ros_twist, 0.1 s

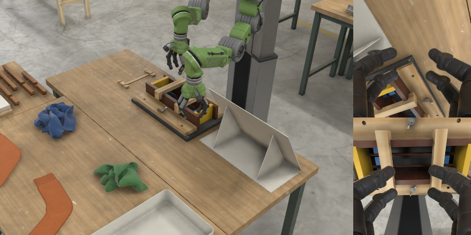R 359 96 240, 5 1 -100, 27 -96 0, 45, tips 19 -30 146, 18 31 146, -18 31 146, -18 -31 146. L 445 410 220, 0 0 -100, 97 -22 0, 42, tips 18 29 147, 18 -29 146, -18 -29 147, -18 29 147. Base. Camera 1127 1676 1273, -35 -72 -60, -90 43 1

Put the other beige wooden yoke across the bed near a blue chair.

finished: true
